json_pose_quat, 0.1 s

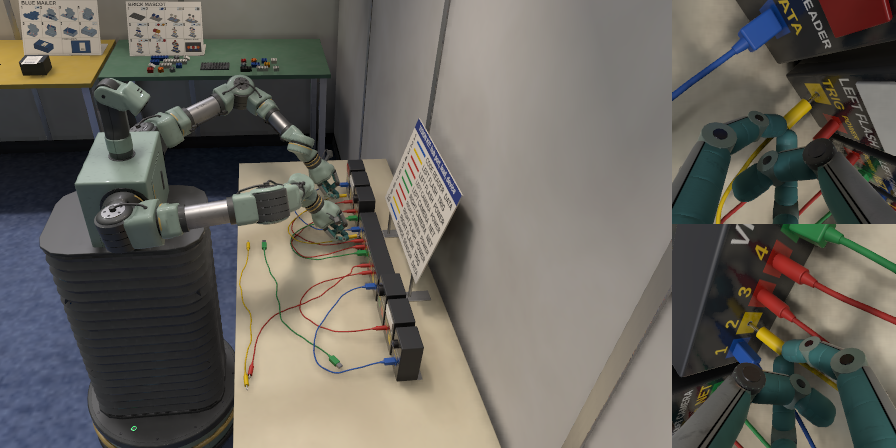R 653 33 42, 64 -4 -76, -76 4 -64, 13, tips 0 28 102, 6 3 144, -8 4 144. L 653 263 47, 54 -3 -84, 84 -5 54, 13, tips 0 -28 103, 7 -2 144, -7 -1 144. Base. Camera 399 -1321 1127, 13 79 -60, 99 -13 4
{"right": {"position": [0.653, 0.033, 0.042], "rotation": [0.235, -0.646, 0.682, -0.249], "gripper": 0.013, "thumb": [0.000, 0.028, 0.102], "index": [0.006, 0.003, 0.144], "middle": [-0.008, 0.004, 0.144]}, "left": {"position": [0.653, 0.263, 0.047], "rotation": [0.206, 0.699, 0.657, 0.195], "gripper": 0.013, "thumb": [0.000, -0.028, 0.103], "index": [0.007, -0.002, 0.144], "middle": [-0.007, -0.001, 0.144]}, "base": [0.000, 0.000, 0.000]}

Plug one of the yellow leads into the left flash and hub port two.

{"right": {"position": [0.656, 0.032, 0.051], "rotation": [0.200, -0.665, 0.689, -0.209], "gripper": 0.000, "index": [-0.005, 0.003, 0.138], "middle": [0.003, 0.002, 0.138]}, "left": {"position": [0.655, 0.263, 0.051], "gripper": 0.000, "thumb": [0.000, -0.028, 0.102], "index": [-0.003, 0.000, 0.138], "middle": [0.003, 0.000, 0.139]}}
